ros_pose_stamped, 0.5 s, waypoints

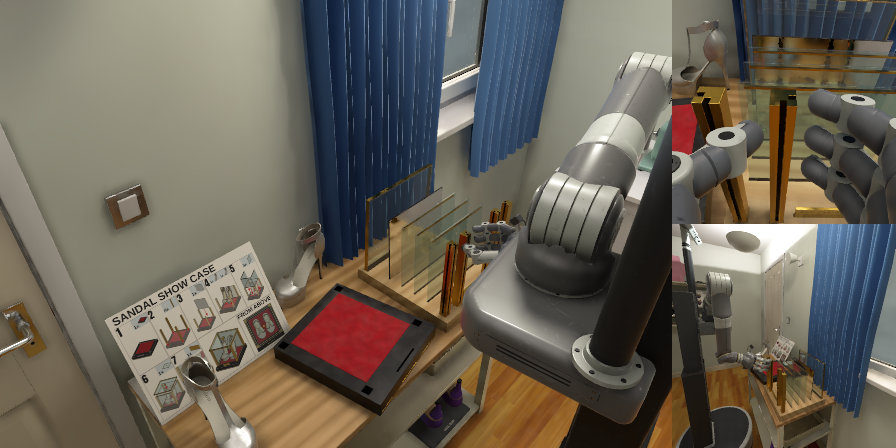R 341 -309 977, 94 -12 -32, -13 -99 0, 32, tips 0 -29 175, 30 27 178, 0 27 178, -30 27 178. Base. Camera -90 733 1814, 54 -61 -57, -77 -64 -4
pose: {position: {x: 0.3413, y: -0.3094, z: 0.9769}, orientation: {x: 0.811, y: -0.053, z: 0.581, w: 0.036}}
gripper: {position: 0.0319}
thumb: {thumb_x: 0.0000, thumb_y: -0.0286, thumb_z: 0.1755}
index: {index_x: 0.0303, index_y: 0.0266, index_z: 0.1778}
middle: {middle_x: 0.0000, middle_y: 0.0266, middle_z: 0.1778}
ring: {ring_x: -0.0303, ring_y: 0.0266, ring_z: 0.1778}
base: {forward: 0.0000, left: 0.0000, turn_left: 0.000}

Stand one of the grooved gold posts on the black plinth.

pose: {position: {x: 0.3643, y: -0.3117, z: 0.9630}, orientation: {x: 0.813, y: -0.054, z: 0.579, w: 0.037}}
gripper: {position: 0.0268}
thumb: {thumb_x: 0.0000, thumb_y: -0.0247, thumb_z: 0.1755}
index: {index_x: 0.0303, index_y: 0.0226, index_z: 0.1778}
middle: {middle_x: 0.0000, middle_y: 0.0226, middle_z: 0.1778}
ring: {ring_x: -0.0303, ring_y: 0.0226, ring_z: 0.1778}
base: {forward: 0.0001, left: 0.0000, turn_left: 0.000}
